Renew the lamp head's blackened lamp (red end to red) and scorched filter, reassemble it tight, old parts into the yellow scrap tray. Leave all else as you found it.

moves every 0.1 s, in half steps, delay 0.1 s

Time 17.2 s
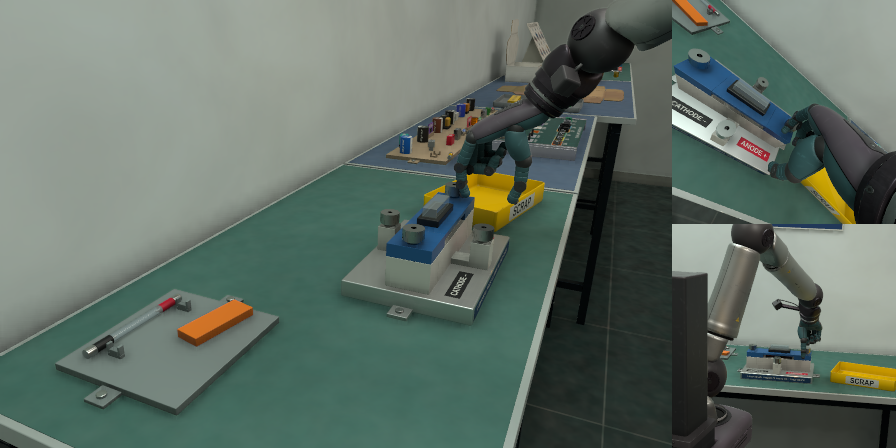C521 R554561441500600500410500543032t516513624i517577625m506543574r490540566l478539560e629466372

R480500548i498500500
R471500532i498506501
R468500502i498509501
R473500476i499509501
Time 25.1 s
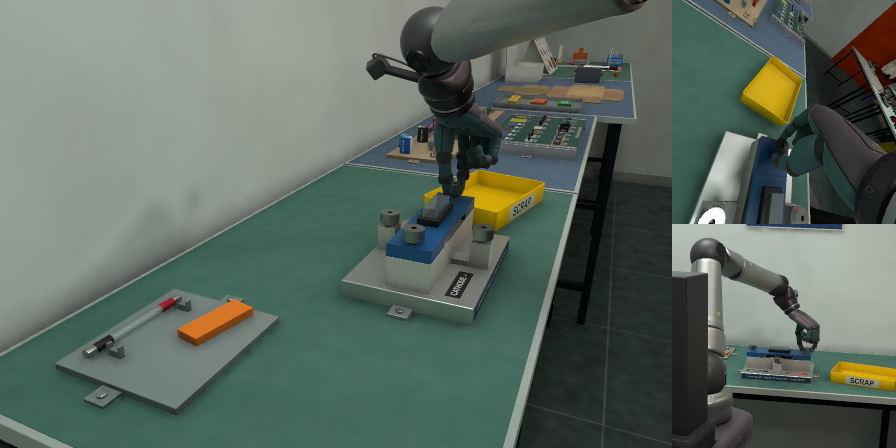C521 R543561448500600500565500576010t515528624i515564625m507543572r490540564l479539557e577483356

Rt502520494m500500497r500500497l501500497
Rm500500497r500500497
R502498500m500500497r500500497l501501498
R502496500500474500500t501517495i501482494m500500497r500500497l500500498
R502494500500436500500t501511498i500488497m500500497l500500498
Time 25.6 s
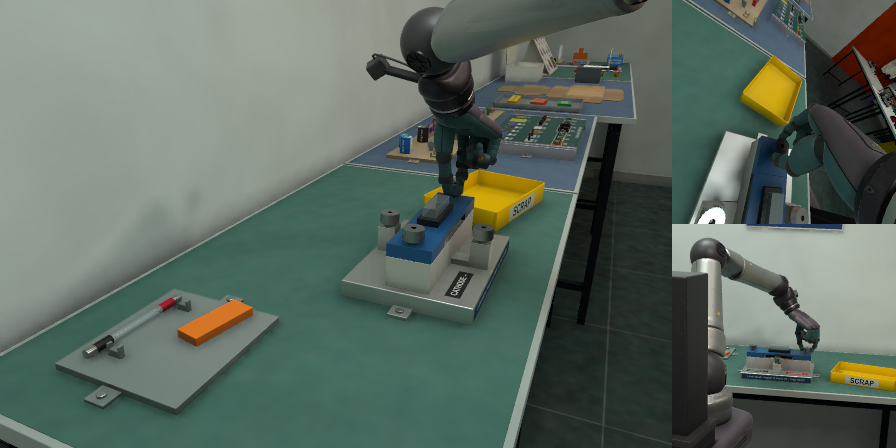C521 R543561448500600500565500576010t515528624i517563626m507544569r490540561l480539555e577482356

R504492499500402500500t501509498i500490497m500500497r500501497l500500498
R504492499500384500500t501511497i502488496m500500497l500501498
R504492499500382500500t500513496i502485495m500500497
R502492498500388502500t499515496i503483495m500501498r499501499l500501499
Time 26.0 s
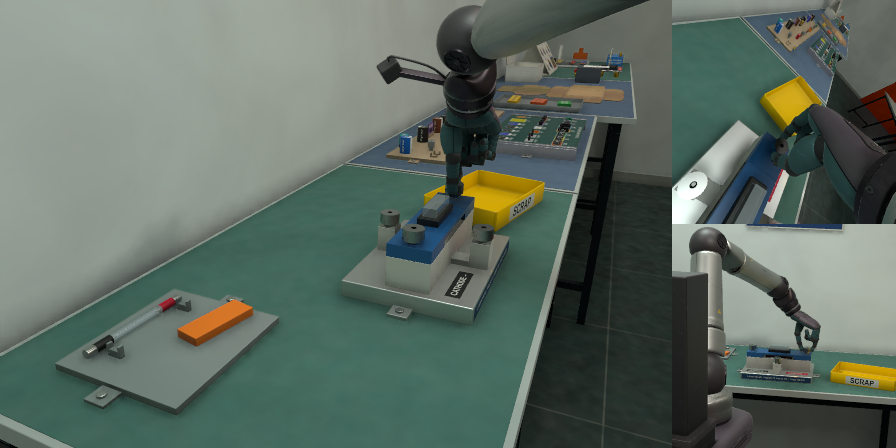C521 R543560448501600499513501599010t517528624i515564626m507544565r491541558l479540552e592472356

R502494498500394502500t499517495i503480494r499501499l500501499
R502494500500402502500t499518494i504478492m500501499
R502494500500408502500r500501499l500501499
R502492500500428502500
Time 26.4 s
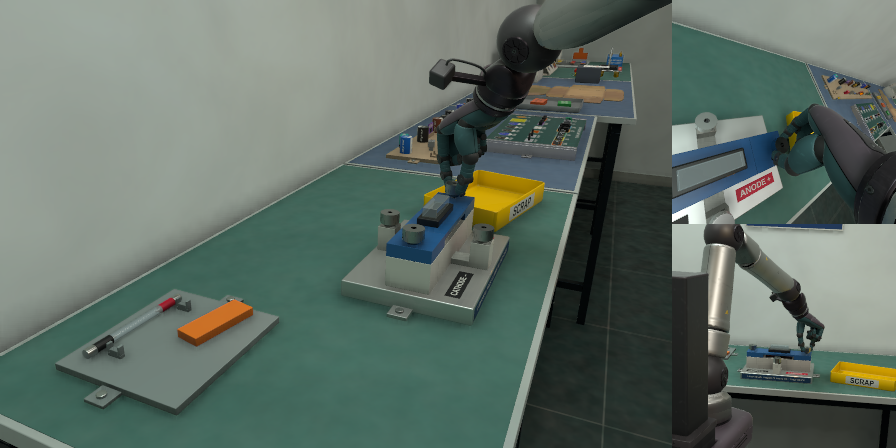C521 R543560448501600499452501588009t517530624i515565626m507545563r490542557l478541551e608467365

R502492500501458504500r500502499
hold
R502492498500496502500
hold
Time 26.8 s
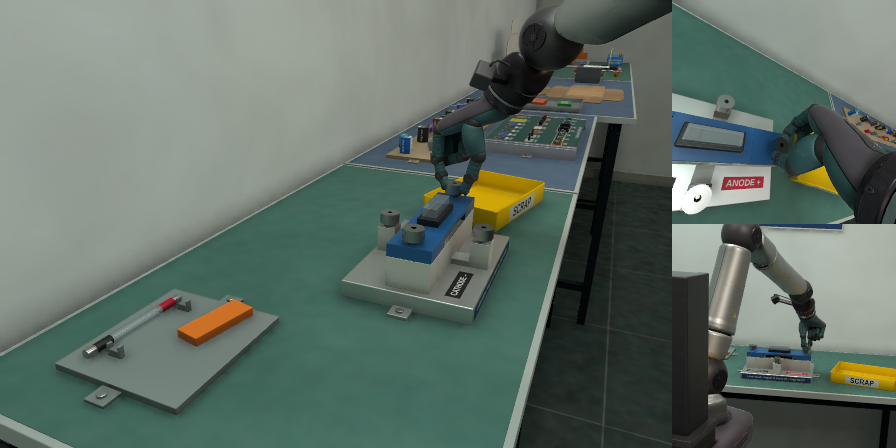C521 R543560448500600500432500573010t517530624i516564626m507545563r490543556l478542551e614467369

hold
R502494498500470500500t498517495
R502494498498440500500
R502494500498414500500
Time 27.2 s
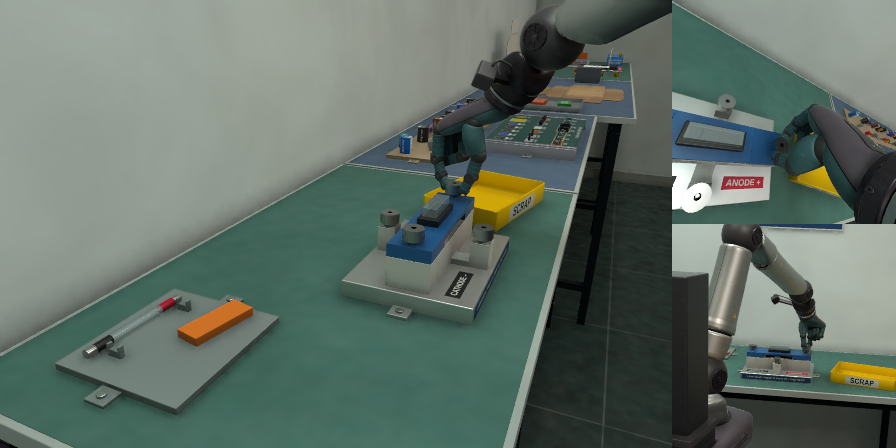C521 R543560448501600500429500570009t516530624i516564626m507545563r490543556l478542551e615467370

R502494500498398500500
R502492500498386502500
R504492499498380502500
R504492499499394504500
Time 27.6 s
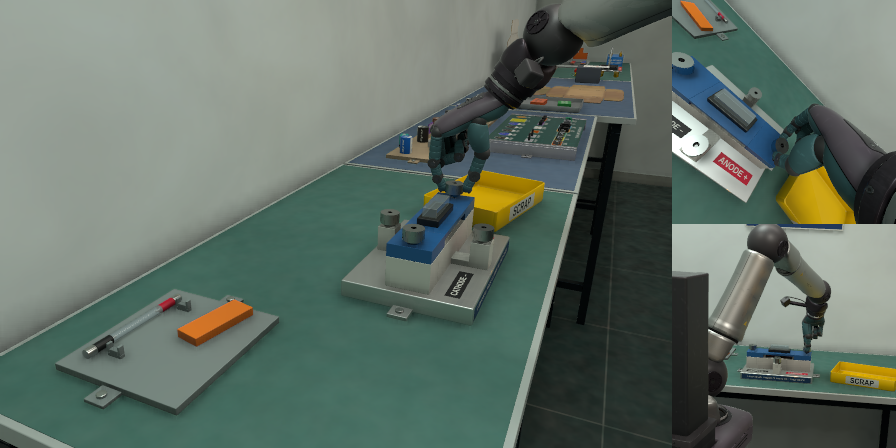C521 R543560448502600500402502521010t515529624i516564626m507545563r490543556l478542551e624473385

R504492499498432502500
R504494499498468502500
hold
hold
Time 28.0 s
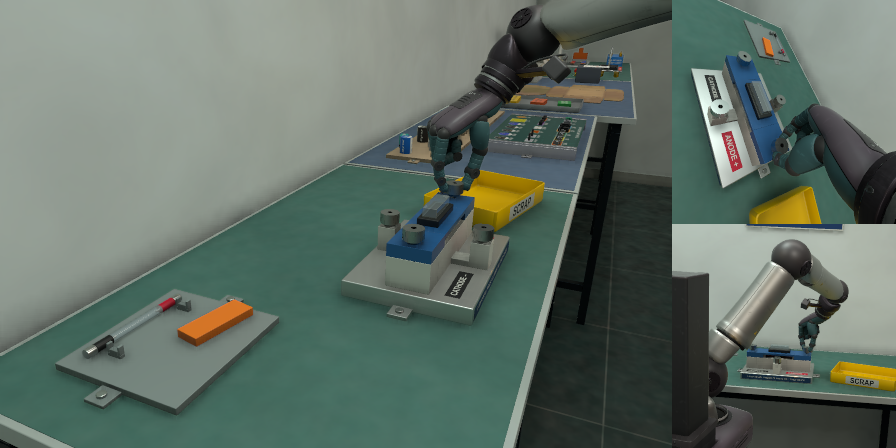C521 R543560448500600500404500473010t515529624i516564626m507545563r490543556l478542551e626481398

hold
R504492499500460500500
R502492498500420500500
R502494500500390498500t501518494
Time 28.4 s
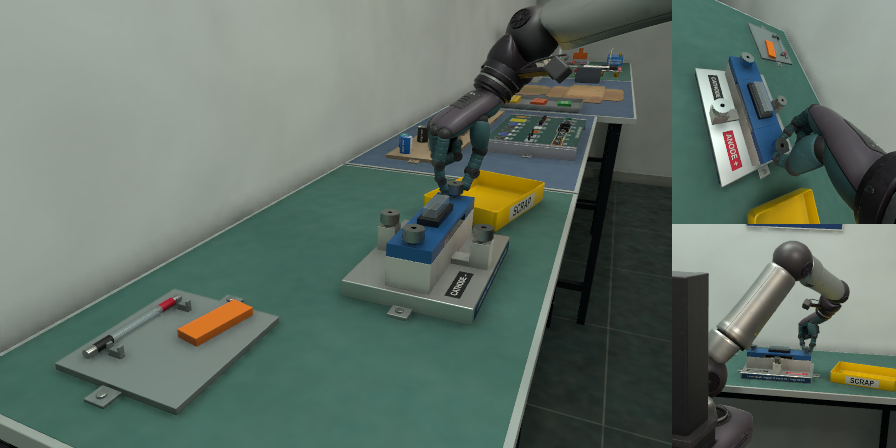C521 R543560448500600500408500460010t515530624i516564626m507545563r490543556l478542551e625485403

R504494499500382498500
R504494499500380498500
R504494499500386500500
R504494499500420498500
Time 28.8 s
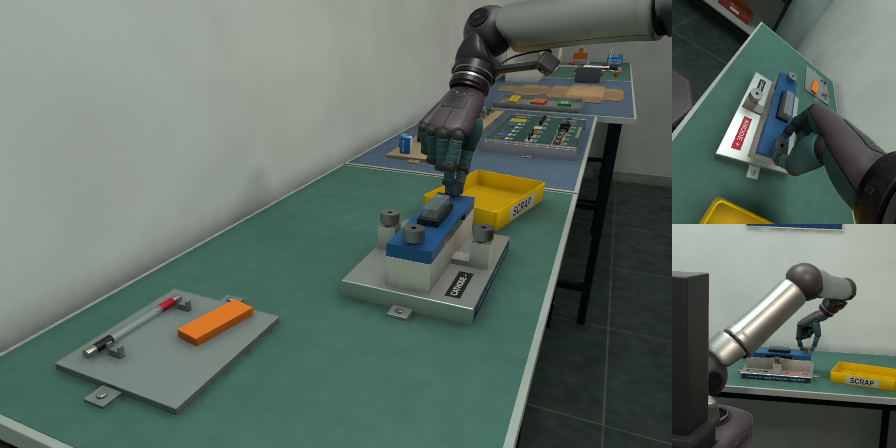C521 R543560448500600500456500410009t515530624i516564626m507545563r490543556l478542551e611501413

R504494499500460498500
hold
hold
hold
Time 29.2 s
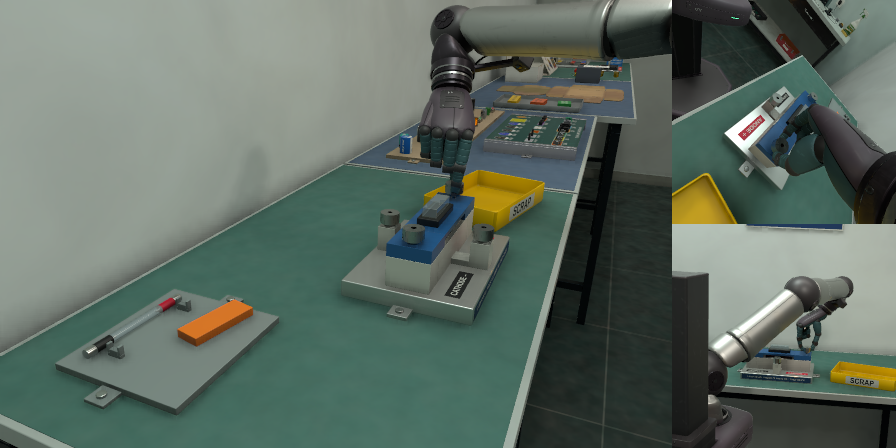C521 R543560448500600500482500402009t515530624i516564626m507545563r490543556l478542551e606505414

R504498499t501509498i502489497
R504502499500508500500t501500500i500499500
R504502499500542500500t500498500i500502500
R502502500500580500500t500496500i500504500
